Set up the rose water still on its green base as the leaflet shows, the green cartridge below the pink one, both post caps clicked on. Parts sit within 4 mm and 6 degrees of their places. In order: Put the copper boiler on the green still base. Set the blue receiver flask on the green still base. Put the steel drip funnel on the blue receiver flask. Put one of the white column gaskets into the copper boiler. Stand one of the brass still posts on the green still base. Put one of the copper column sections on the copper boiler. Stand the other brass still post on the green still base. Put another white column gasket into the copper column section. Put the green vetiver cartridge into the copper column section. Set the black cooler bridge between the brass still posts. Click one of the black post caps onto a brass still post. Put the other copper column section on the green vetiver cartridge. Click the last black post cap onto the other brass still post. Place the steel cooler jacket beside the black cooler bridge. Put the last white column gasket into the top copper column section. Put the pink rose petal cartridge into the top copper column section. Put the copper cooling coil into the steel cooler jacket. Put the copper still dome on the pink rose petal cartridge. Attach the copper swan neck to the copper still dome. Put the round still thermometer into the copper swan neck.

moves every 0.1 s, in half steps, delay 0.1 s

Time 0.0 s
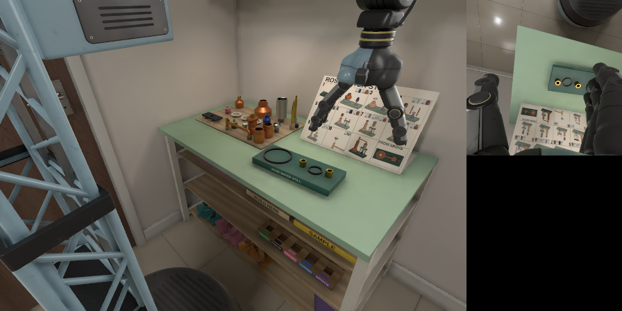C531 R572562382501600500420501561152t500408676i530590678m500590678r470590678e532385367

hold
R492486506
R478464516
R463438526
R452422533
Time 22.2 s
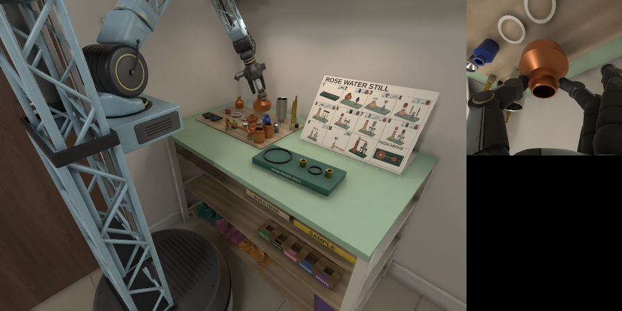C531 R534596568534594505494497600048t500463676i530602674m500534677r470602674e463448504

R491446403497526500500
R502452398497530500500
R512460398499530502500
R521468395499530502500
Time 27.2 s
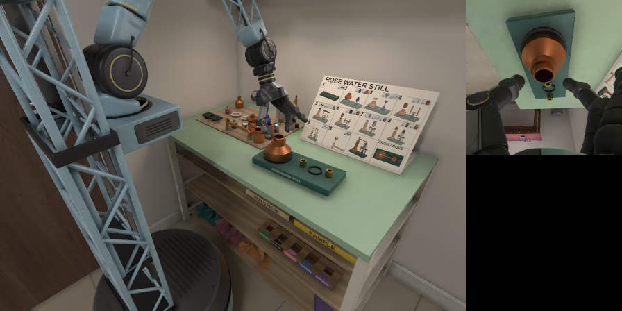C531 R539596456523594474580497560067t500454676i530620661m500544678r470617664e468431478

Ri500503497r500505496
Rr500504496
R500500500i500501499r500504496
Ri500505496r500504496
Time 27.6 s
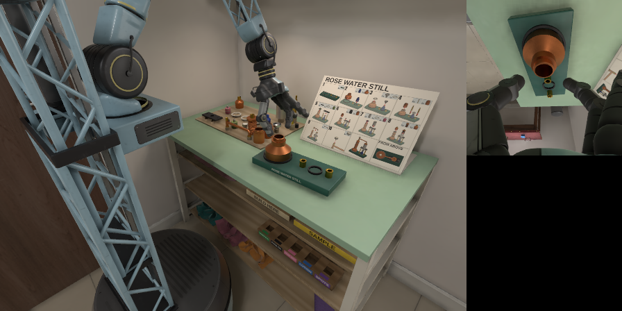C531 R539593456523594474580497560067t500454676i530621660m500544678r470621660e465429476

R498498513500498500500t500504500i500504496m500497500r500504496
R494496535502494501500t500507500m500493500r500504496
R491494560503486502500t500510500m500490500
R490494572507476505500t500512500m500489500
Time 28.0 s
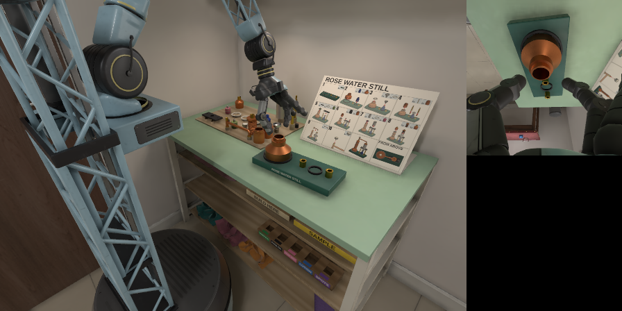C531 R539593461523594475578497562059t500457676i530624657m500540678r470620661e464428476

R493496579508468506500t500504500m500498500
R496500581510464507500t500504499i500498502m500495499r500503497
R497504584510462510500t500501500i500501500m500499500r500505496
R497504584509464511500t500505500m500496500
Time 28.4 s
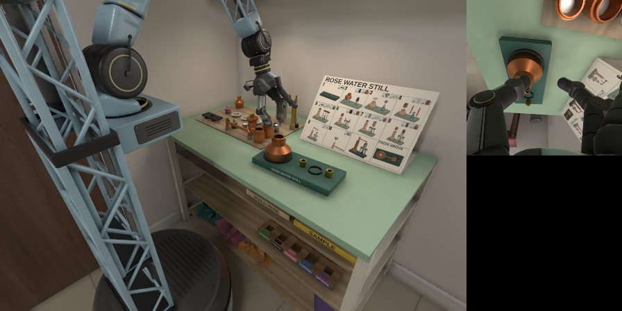C531 R537592477524596485563497578045t500465676i530624657m500533677r470619662e464426473

R498504582509464511500m500497501
R498506582509464511500t500504500m500496500
R499508583509462511500i500498502m500496499r500502498
R501508584508464513500i500499501m500499500
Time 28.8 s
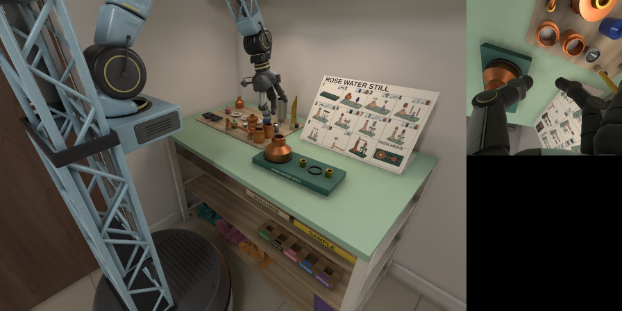C531 R536594494519598495542497591037t500469676i530625656m500529678r470623659e470427468

R501508584506464512500t500502500m500498500
R501510584506464512500t500505499i500498502m500494499r500500499
R504512584506464512500t500501500i500501499m500499500r500503497
R505514585505464513500t500499500m500501500r500505496
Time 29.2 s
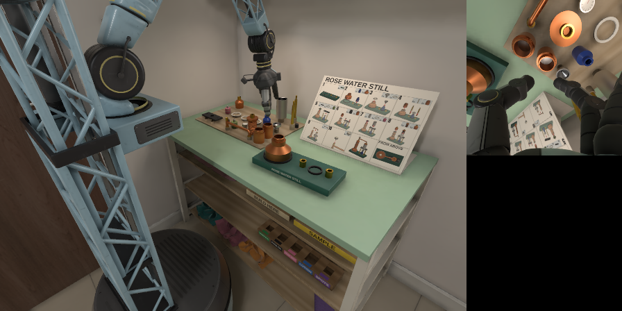C531 R536595511512599501517497598031t500471675i530623659m500525677r470620661e478431466

R508516585502464514500m500503501r500505496
R509516583502464514500r500504496
R510518576503472510500r500501499
R509516566503482507500r500501499
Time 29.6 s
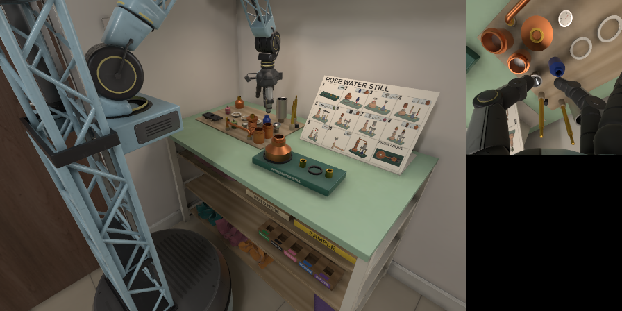C531 R538598528502600504493496600034t500470675i530623658m500528678r470623658e489439468

R506512546r500503497
R504506522
hold
hold
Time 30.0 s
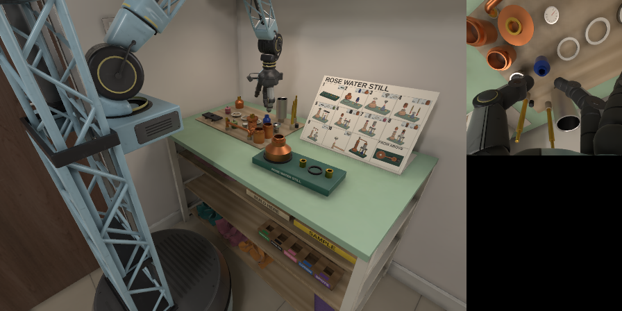C531 R539601536499600504488496599034t500470676i530623658m500528678r470622659e494445471

R498518499
R496538499
R496546499
R498540499
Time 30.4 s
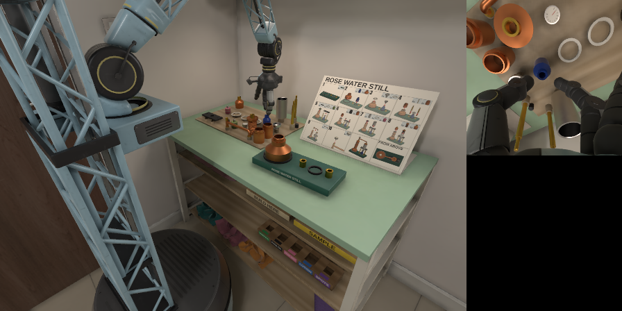C531 R538605536499600504488496599034t500470676i530623658m500528678r470622659e495446472

R500530497503500500500
R498524499
R500512500
hold
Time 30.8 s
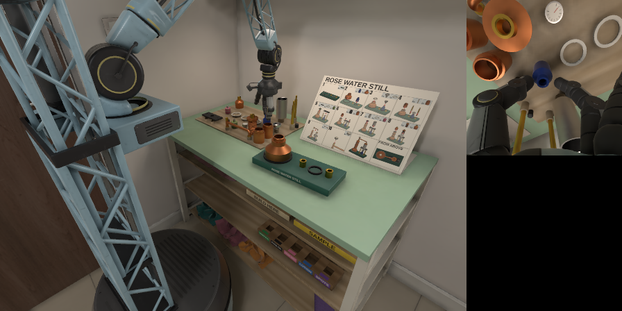C531 R538611536499600505488494599034t500470676i530623658m500528678r470622659e498450474

R500500500
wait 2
Rt500503500m500497500r500503497
Rt500506500m500493500
Rt500509500m500490500
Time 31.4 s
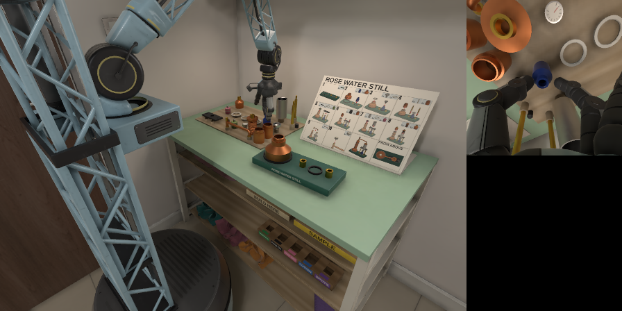C531 R538612536500600506488494599034t500470676i530623658m500527678r470622659e498451475

Rt500511500m500489500r500503497
Rt500501500m500498500
Rt500502499i500499500m500495498r500502498
Rt500504498i500496504m500490496r500498502
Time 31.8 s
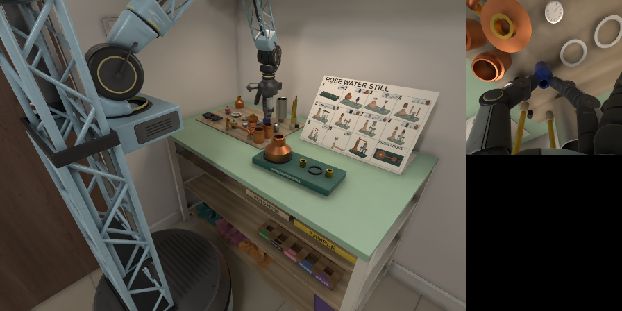C531 R538611536500600506488494599018t500478676i530623658m500519679r470621660e498451475

Rt500507497i500492506m500489495r500494505
R500496500t500508497i500492506m500489496r500492506
R500492500t500508498i500492506r500492506
R500486500i500492505r500494505
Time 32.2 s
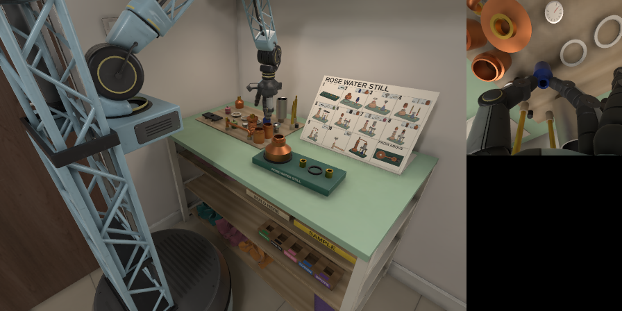C531 R538611536500600506488494599017t500477675i530615665m500517677r470616665e498450474

R500480500i500492505r500494504
R500472500i500493504r500496503
R500466500i500492504r500498501
R500470500
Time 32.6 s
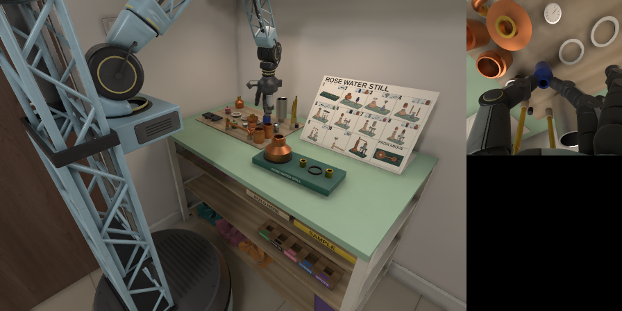C531 R538608536500600506488494599017t500478676i530606671m500518677r470606671e496448473

Ri500493503
Ri500493503
hold
hold
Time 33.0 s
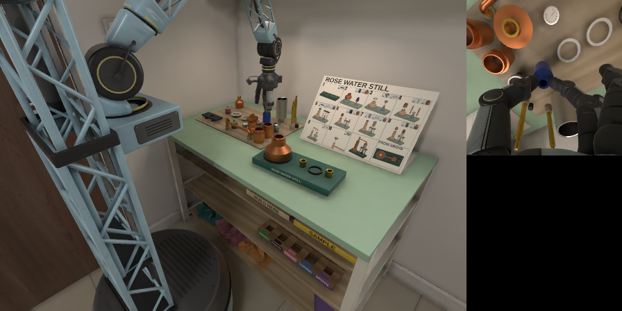C531 R538604536500600506488494599017t500478676i530598675m500518677r470603673e495446472

R500478486
R504456471
R508438451
R514436439
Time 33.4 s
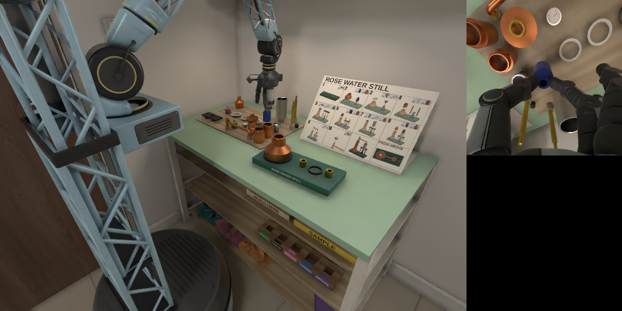C531 R538600533500600505488495599017t500478676i530595676m500518677r470603673e494443469

R523448420
R532460405
R536476398
R537486396497500500500
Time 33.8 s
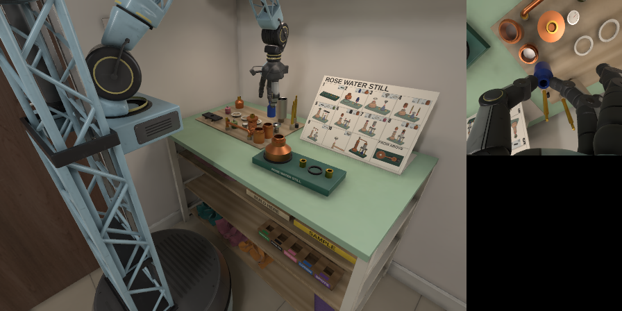C531 R542589518500600506488494599017t500478676i530595676m500518677r470603673e490435456

R537494396
R537498394
R537502394
R537502394
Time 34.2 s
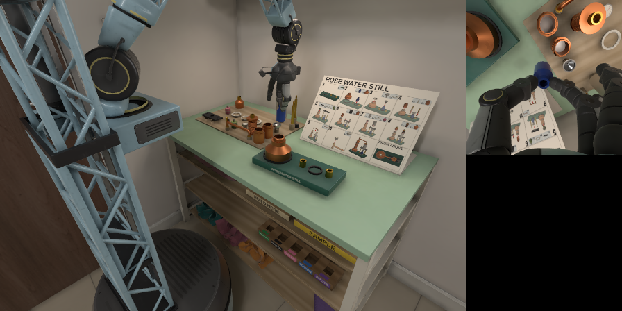C531 R550587497500600505488495599017t500478676i530595676m500518677r470603673e491432444

R536502395
R536504395
R536504395
R534506394
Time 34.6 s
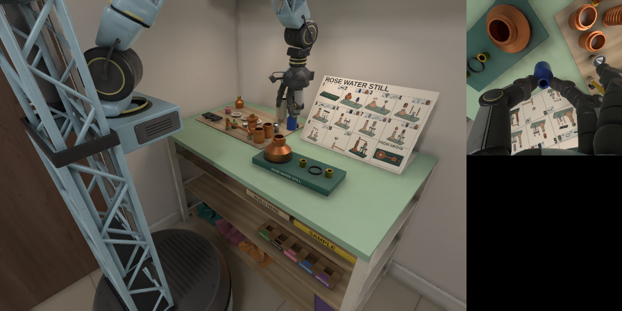C531 R557588475500600505488495599016t500478676i530595676m500518677r470603673e493431432

R533506393
R533510393
R531514395
R527522397
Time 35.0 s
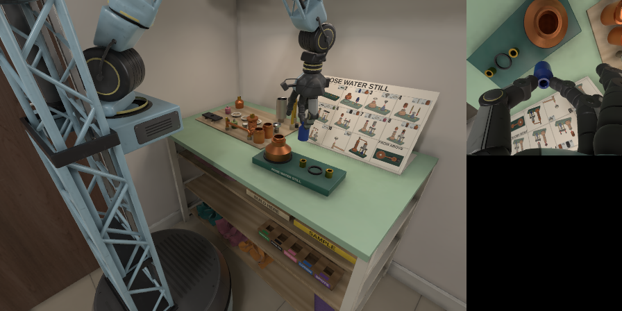C531 R564589454500600505488495599016t500478676i530595676m500518677r470603673e495432421

R520528406
R515534417497500500500
R508536434m500491497
R506532450
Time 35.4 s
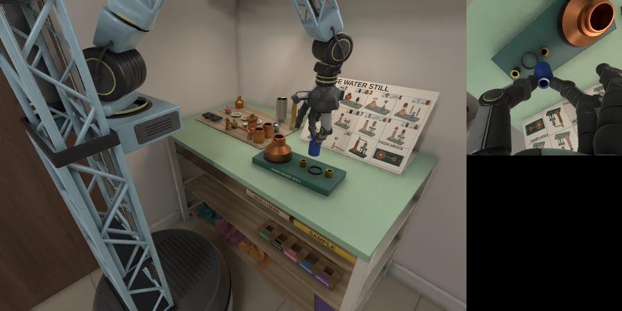C531 R569595434499600504488496599016t500478676i530595676m500518677r470603673e499436411

R501520471
R501506488
hold
hold
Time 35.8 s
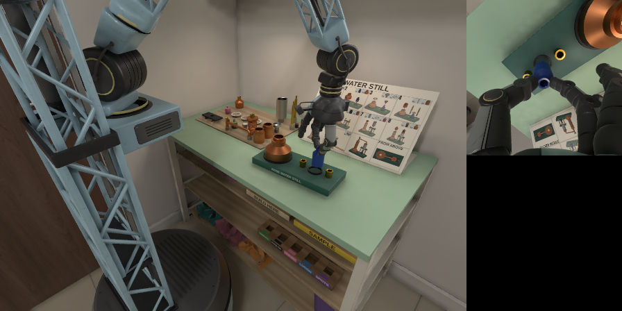C531 R569600427499600503488496599017t500478676i530595676m500518678r470603673e502439408

hold
R496510499503500500500
R494520498504500501500
R494524498
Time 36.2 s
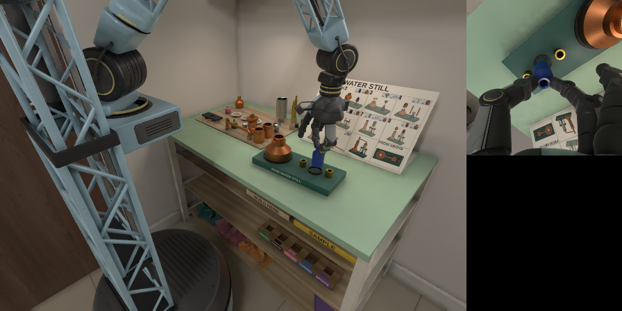C531 R569600428499600504488496599017t500478676i530595676m500518678r470603673e502439408

R498518499503500500500
R499514502
R498512499
R500512500
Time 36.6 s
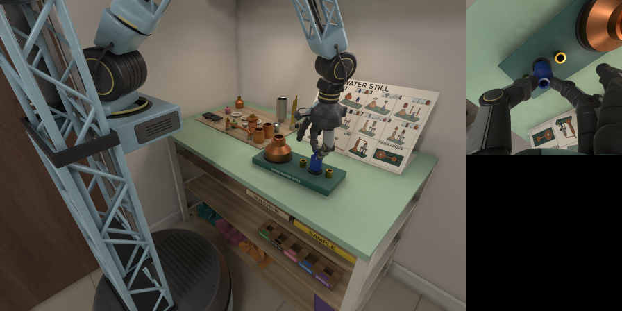C531 R568604427499600506488494599017t500478676i530595676m500518678r470603673e504441406

R500512500
hold
hold
R500500500
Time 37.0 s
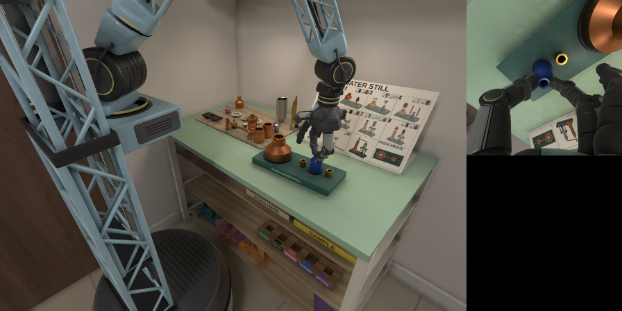C531 R568606427499600506488494599017t500478676i530595676m500518678r470603673e505442406

hold
hold
R500498500t500504499m500495499r500503499
Rt500499500m500499500r500501500
R500498500m500501500
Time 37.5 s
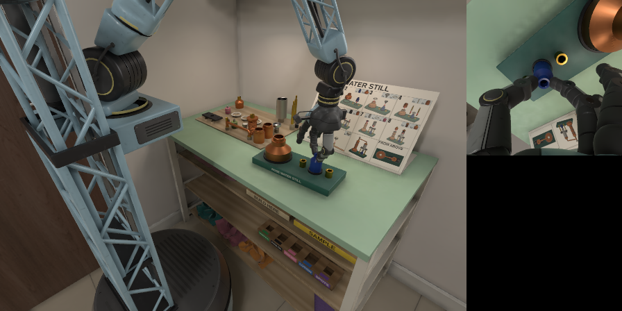C531 R568606427499600506488494599017t500478676i530595676m500518678r470603673e505442406

R500498500t500499500
R500494500t500499500m500501500
R500488500t500499500i500502499m500501500r500502499
R500482500t500495500i500506497m500506500r500505497
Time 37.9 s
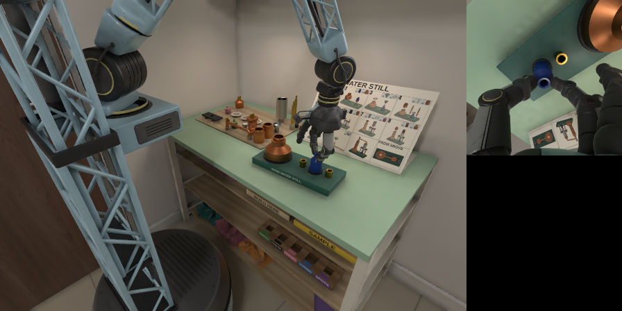C531 R569606427499600506488494599020t500477676i530595676m500520678r470603674e505442406

R500476500t500493500i500517491m500508500r500509494
R500466500i500520488r500515489
R500462500i500519488r500511492
R499472502i500513491r500507494
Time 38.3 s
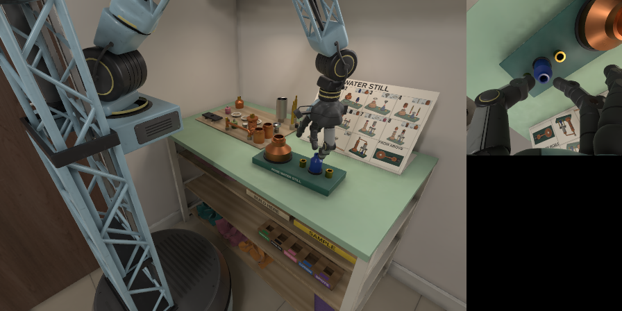C531 R569601427499600506488494599032t500471676i530608669m500527678r470610669e502439406

Ri500509493r500510491
Ri500506495r500509492
Rr500511490
Rr500509492
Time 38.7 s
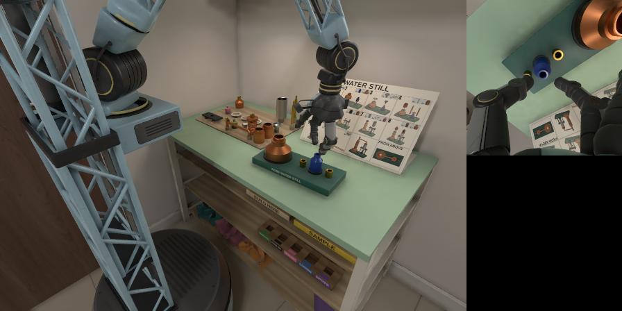C531 R568597427499600506488494599035t500469676i530622659m500528678r470617664e500437406

R496496512t500497500m500503500r500505496
R493492534t500494500m500507500r500505496
R488488561500496500500t500491500m500509500
R483490579500492500500
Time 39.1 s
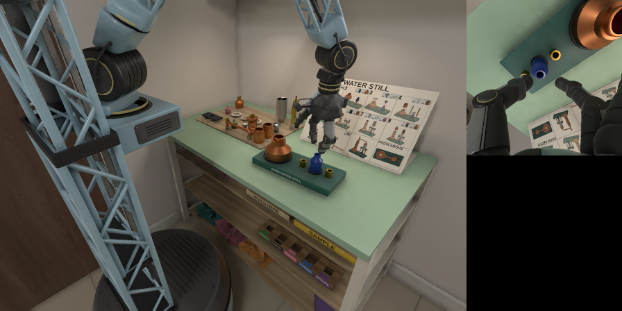C531 R568597430499600506488494599040t500467676i530624657m500531678r470623658e500437407

R480494594497490500500
R478500602497488500500
R479506608500486500500
R477512607500486500500
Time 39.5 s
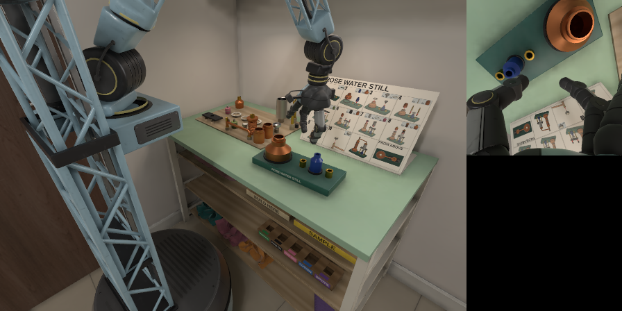C531 R564596448499600505482495598053t500461676i530624657m500537678r470624658e499435417

R477514604500488500500
R476516609500488500500
R478518607500488500500
R479518605500488500500
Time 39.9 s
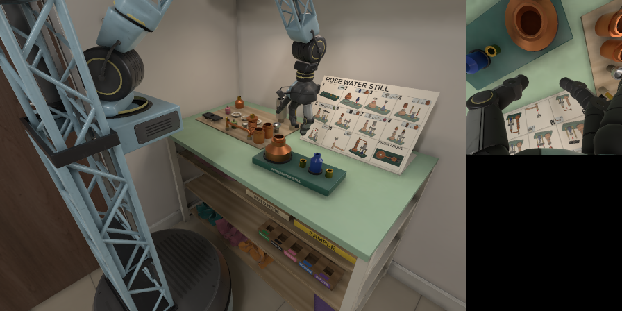C531 R560598470498600504473495596054t500460676i530624657m500537678r470623658e501437429

R477516607498488499500
R477516607498486499500
R477518607500486500500
R480520606501488498500
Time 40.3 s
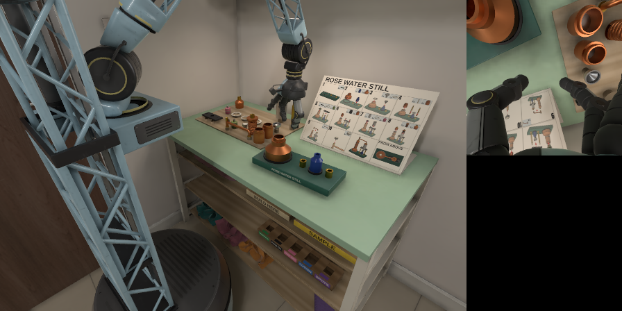C531 R555602491498600503464497593054t500460676i530624657m500537678r470623658e503441443

R479520601501488498500
R480516594501490498500
R482514580500492500500
R487510567
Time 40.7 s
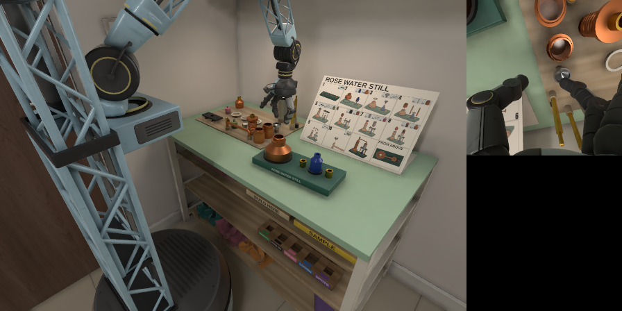C531 R551606512498600503457497590054t500460676i530624657m500537678r470623658e504447456

R492508546
R495504521
hold
hold
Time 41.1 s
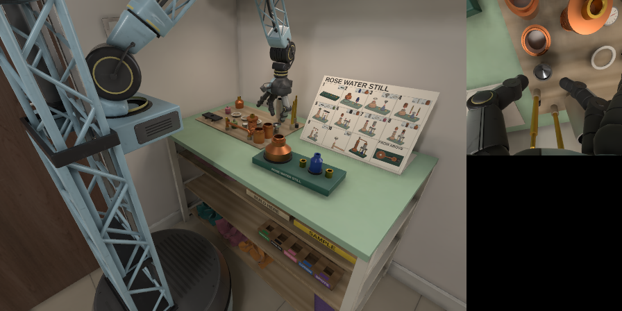C531 R549608522498600502455497589054t500460676i530624657m500537678r470623658e504450462

hold
R501520498501498498500
R500538497
R498546499500498500500
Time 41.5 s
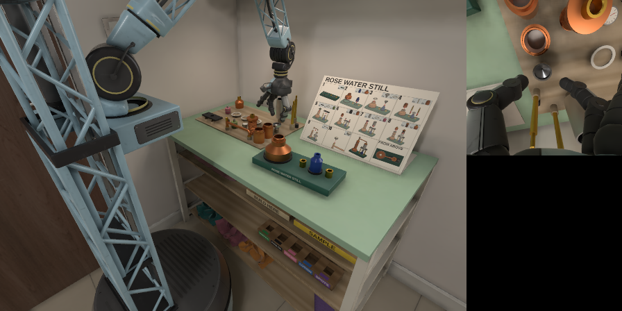C531 R549608522499600503455497589054t500460676i530624657m500537678r470623658e504450462

R498540499
R498530499
R500524500
R502514501
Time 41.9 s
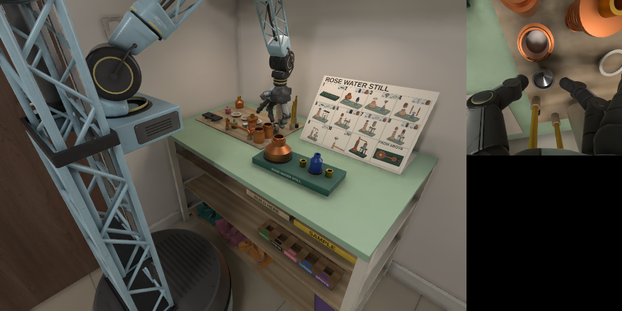C531 R549617521498600503454497589054t500460676i530624657m500537678r470623658e508455465

R500506500
hold
hold
hold
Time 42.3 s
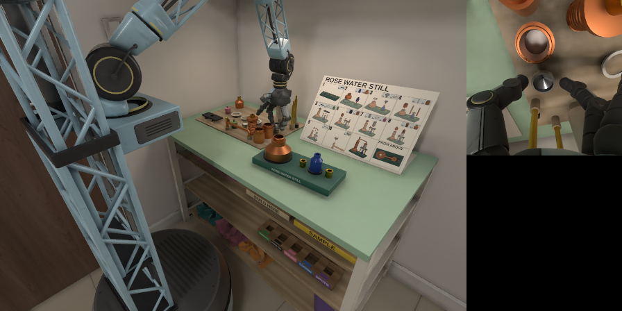C531 R549619522499600503454497589054t500460676i530624657m500537678r470623658e508456465

Rt500504500m500496500
Rt500507500m500492500
Rt500510500m500489500
Rt500512500m500489500
Rt500504499i500499501m500495498r500500499
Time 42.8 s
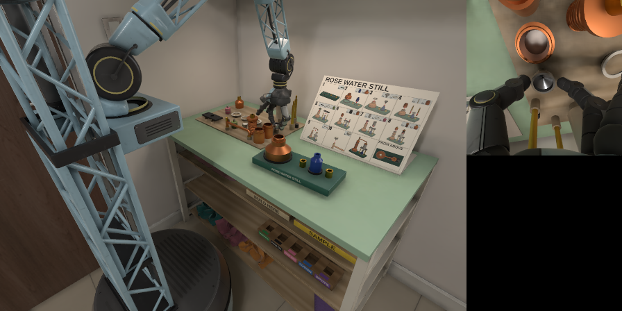C531 R549619522499600503454497589042t500465676i530624657m500531678r470623658e508456465

Rt500505498i500495505m500491497r500497502
Rt500507497i500493506m500487495r500493506
Ri500493506m500488497r500493506
R500496500t500508498i500491507m500488497r500494504
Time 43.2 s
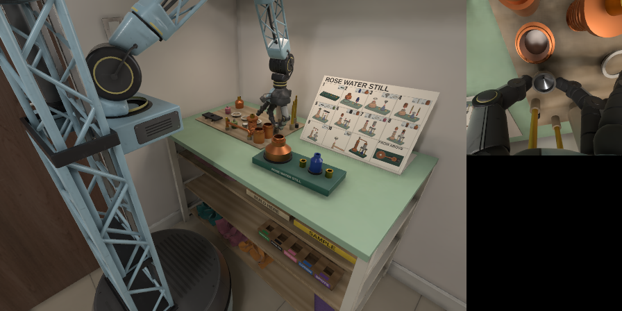C531 R549619522499600503454497589036t500469676i530620661m500528678r470617664e508456465

R500490500i500493505r500494504
R500482500i500494504r500495503
R500476500i500497502r500493504
R500470500r500493504
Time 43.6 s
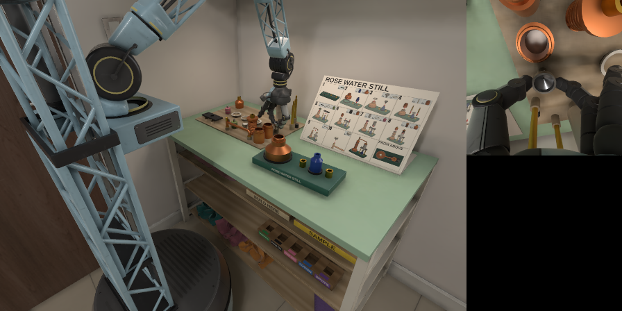C531 R549617522499600503454497589036t500469676i530608670m500528678r470610669e507455465

R500464500r500493504
R500466500r500493504
hold
hold
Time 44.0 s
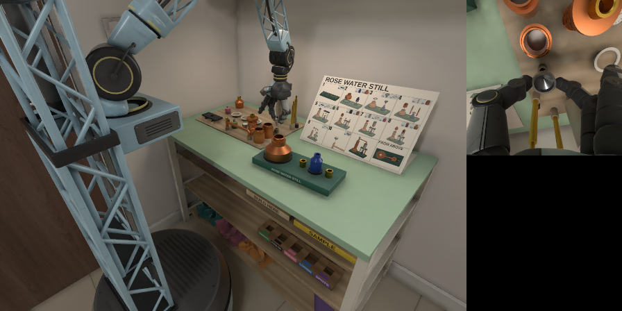C531 R549610522499600503454497589036t500469676i530605672m500528678r470602673e505451463

hold
hold
R506492477
R514484453500502500500
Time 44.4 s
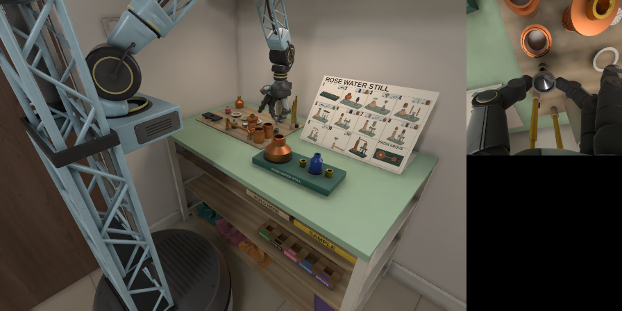C531 R549610522499600503454497589036t500469676i530605672m500528678r470599675e505451462

R521476426500506500500
R522476415500510500500
R523476406500512500500
R522476398500512500500
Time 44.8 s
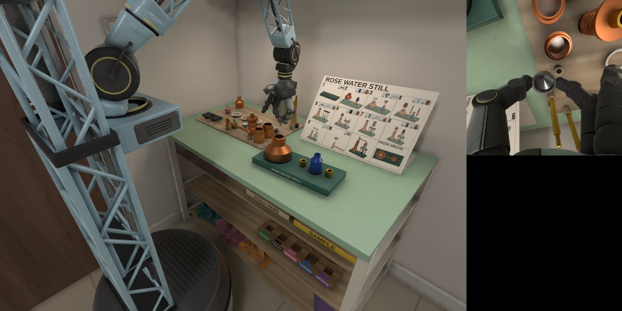C531 R552606509499600503457497590036t500469676i530605672m500528678r470599675e504446454

R523474393499512502500
R523476393499512502500
R521478395499512502500
R520478394500514500500
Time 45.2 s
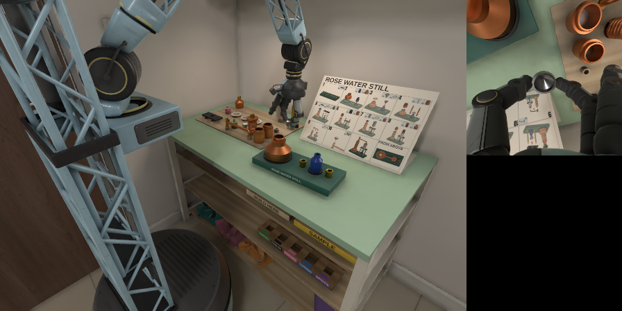C531 R557601488499600503465497594036t500469676i530605672m500528678r470599675e503441441

R520478394500514500500
R521480392500514500500
R521480392499512502500
R520482394499512502500
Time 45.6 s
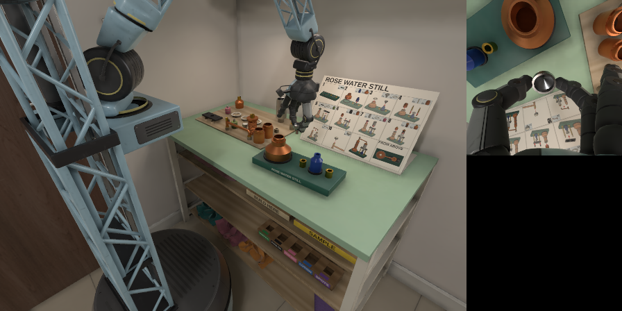C531 R561597466500600504474496597036t500469676i530605672m500528678r470599675e500436428

R521482395499512502500
R521484395500514500500
R521488399500512500500
R516494408500510500500
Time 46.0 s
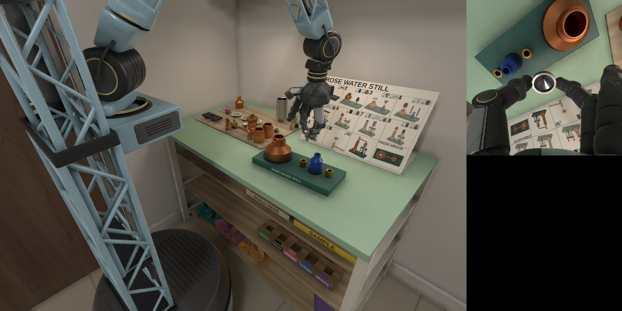C531 R565593445499600504483496598036t500469676i530605672m500528678r470599675e498434416

R514498426497506500500
R512500442
R508500469500502500500
R504500488
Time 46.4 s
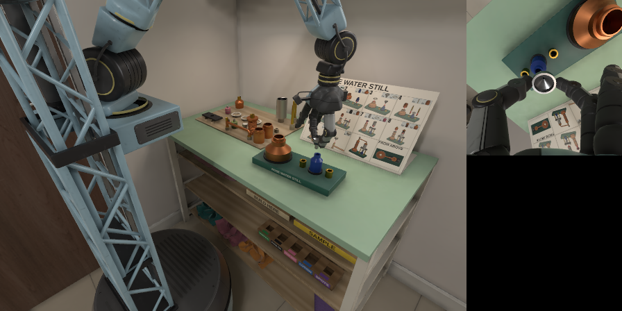C531 R568593429499600503487497599036t500469676i530605672m500528678r470599675e497434409

hold
R499500502498500499500
hold
hold
